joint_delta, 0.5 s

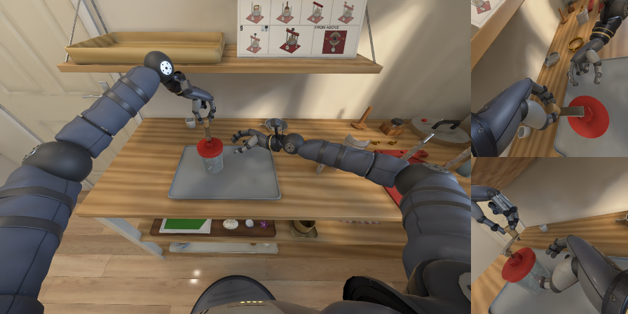R joints 64 52 -80 98 -96 14 -119, 599 -82 126, 0 89 -46, 100 0 0, 50, tips 15 14 124, 24 80 125, 6 79 125, -10 40 66, -21 39 60. L joints 83 18 -62 67 81 -75 -13, 655 25 222, 0 0 -100, -54 84 0, 17, tips 15 -30 124, 24 -61 125, 6 -63 125, -10 -43 57, -21 -42 52. Torso joints 703. Camera 129 -12 555, 68 -10 -72, -15 -99 0

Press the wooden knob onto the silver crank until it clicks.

R500498500495511500489499t500500500m500500500r500500500l500500500 L483499497498492513494484t505460480i497522491m500521490r500500499l500501500
